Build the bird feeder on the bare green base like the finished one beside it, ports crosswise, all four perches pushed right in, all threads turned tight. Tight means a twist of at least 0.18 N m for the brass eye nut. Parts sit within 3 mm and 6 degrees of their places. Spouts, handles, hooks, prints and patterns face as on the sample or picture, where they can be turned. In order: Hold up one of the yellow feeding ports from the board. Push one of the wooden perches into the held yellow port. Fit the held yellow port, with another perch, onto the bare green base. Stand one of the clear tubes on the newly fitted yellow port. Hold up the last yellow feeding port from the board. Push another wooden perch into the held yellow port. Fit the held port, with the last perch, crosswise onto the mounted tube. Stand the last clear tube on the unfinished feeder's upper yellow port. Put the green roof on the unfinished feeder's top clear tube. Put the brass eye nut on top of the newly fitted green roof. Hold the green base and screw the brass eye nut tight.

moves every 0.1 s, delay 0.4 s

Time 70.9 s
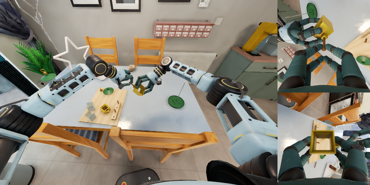C546 R503602358427561470437422494051t519464631i519531630m481531630r481464631e581561308 L486587360550573547424563483004t518510630i519490631m481495630r481505630e407565279 E489546

L497496498
L496496498t500489496i500518491m500516492r500485492
Lt500496499i500506498m500505498r500495498
L497497499t500501500i500499500m500499500r500501500
Lt500503500i500497500m500497500r500503500
Lt500505500i500496500m500495500r500505500
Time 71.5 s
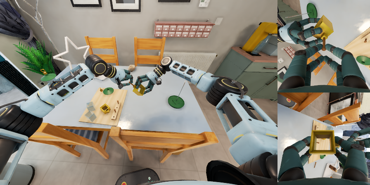C546 R503602358427561470437422494051t519464631i519531630m481531630r481464631e581561308 L485587359550573547424563483004t518510630i519490631m481495630r481505630e407565279 E489546

Lt500510500i500492499m500489500r500511500
Lt500506500m500489500
Lr500508500
Li500498500
